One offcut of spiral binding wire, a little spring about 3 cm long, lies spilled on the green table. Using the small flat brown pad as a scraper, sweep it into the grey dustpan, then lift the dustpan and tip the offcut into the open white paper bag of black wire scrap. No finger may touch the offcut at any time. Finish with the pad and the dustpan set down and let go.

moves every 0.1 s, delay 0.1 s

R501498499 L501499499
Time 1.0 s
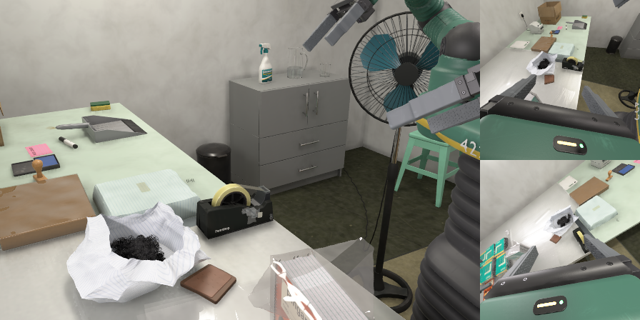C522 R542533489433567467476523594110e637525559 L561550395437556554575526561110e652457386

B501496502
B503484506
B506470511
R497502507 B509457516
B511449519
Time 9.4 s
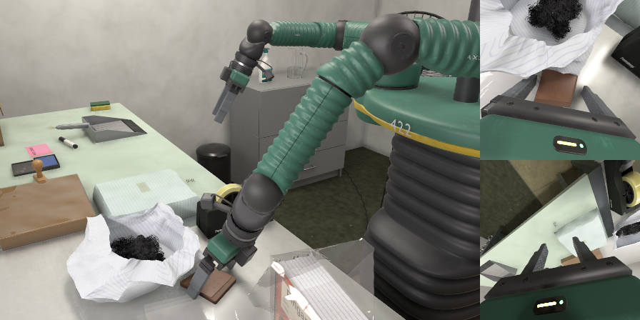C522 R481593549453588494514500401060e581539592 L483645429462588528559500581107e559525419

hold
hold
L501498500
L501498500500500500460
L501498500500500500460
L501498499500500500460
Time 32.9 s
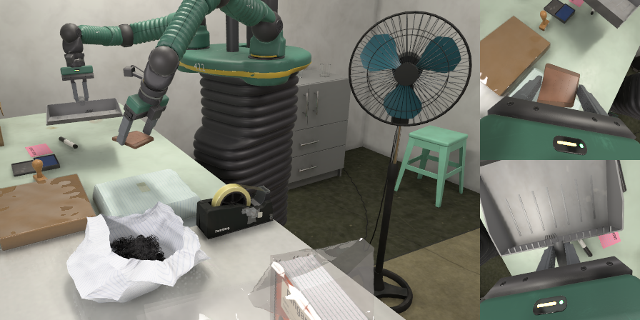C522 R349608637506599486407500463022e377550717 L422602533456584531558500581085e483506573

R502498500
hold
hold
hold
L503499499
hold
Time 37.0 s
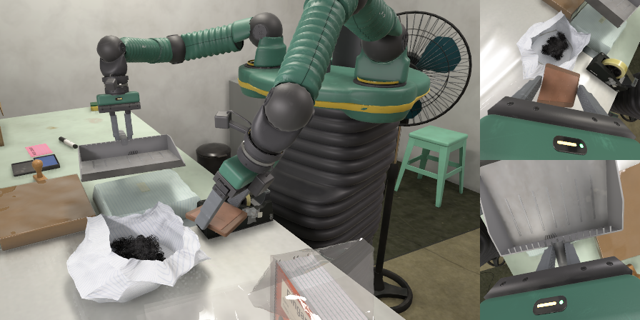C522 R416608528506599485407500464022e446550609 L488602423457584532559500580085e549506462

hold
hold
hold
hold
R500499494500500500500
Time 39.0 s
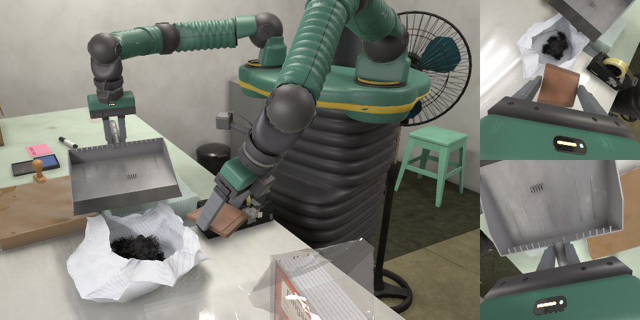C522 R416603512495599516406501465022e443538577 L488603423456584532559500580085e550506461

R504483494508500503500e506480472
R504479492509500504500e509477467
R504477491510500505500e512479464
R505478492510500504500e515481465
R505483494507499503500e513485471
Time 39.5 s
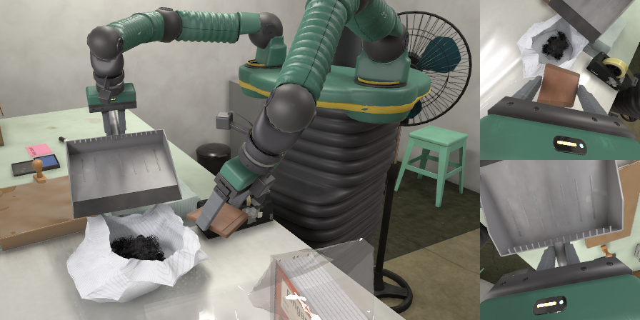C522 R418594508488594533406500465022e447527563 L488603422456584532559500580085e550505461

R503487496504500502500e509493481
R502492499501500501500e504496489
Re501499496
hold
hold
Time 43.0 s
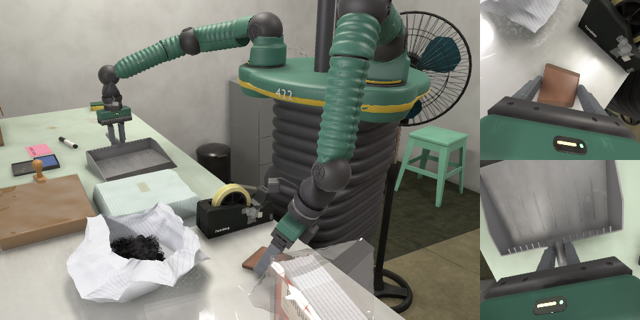C522 R386641610500600500419500442022e457547634 L514644444459588523550500587085e557512454

hold
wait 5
R501498500501499500533 L501499500500500500522
hold
hold
hold
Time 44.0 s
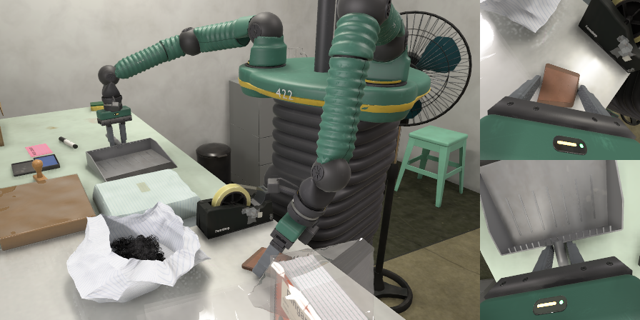C522 R386641610501600500419500441038e457547634 L514644444459588523550500587098e557512454

hold
hold
R501496500 L502496499e496499503
R501492501 L504493498
R501485502 L507487497
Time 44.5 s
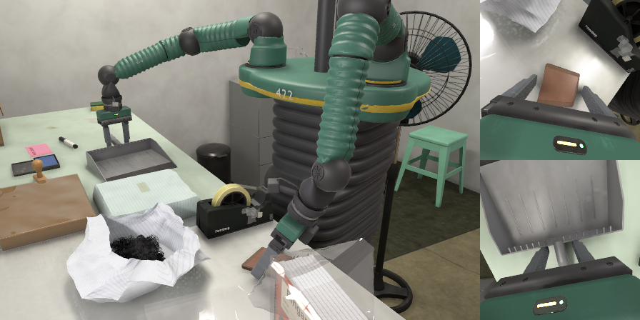C522 R386641610501600501419501441055e456547634 L514644444460589523550500587107e557512455

R500477503 L510480496
R500471503498500501500 L512472494
R501466503497500503500 L514465494
R503465502495500505500 L513460494
R504465502492500508500 L511457495
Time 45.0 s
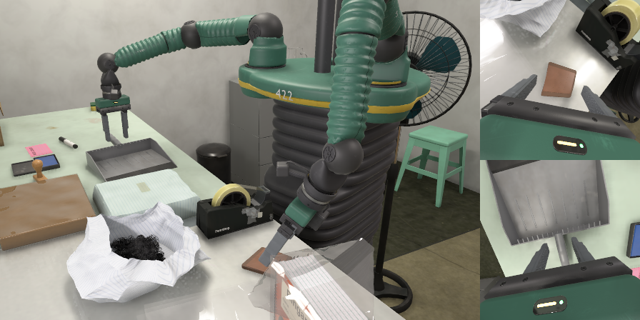C522 R386629611499600498419498441055e459541638 L518632441459589523550501587107e559502458

R505466502490500509500 L509458496
R506468501489500510500 L507462497
R506470501489500510500 L505470498
R506472500490500509500 L503479498
R504478500492500507500e521503514 L502488499
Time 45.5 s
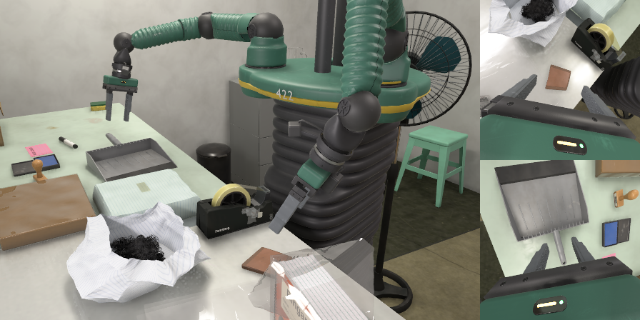C522 R388612612482597481421474444055e473535652 L522612439459589522549501587107e563487466

R503485500495500505500e512505508
R502491500497500502500
hold
hold
R502499500 L502499500
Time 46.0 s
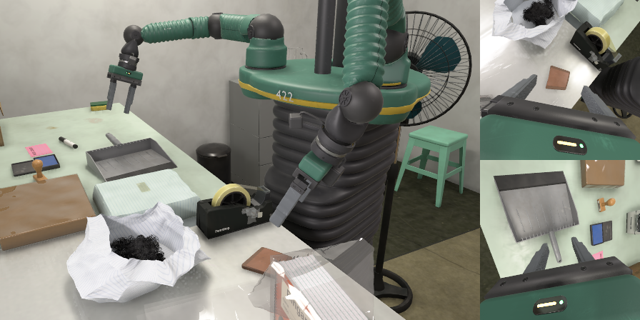C522 R389605613475593473424464447055e480536657 L523609439459588523550500587107e563486468

hold
hold
hold
hold
hold
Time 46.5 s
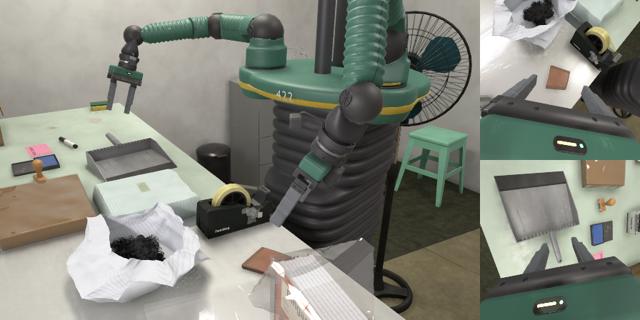C522 R389605613475593473424464447055e480536657 L523609439459588523550500587107e563486467

hold
hold
hold
hold
hold
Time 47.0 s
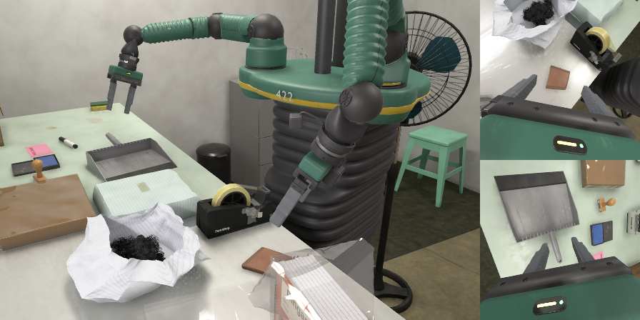C522 R389605613475593473424464447055e480536657 L523609439459588523550500587107e563486467

done
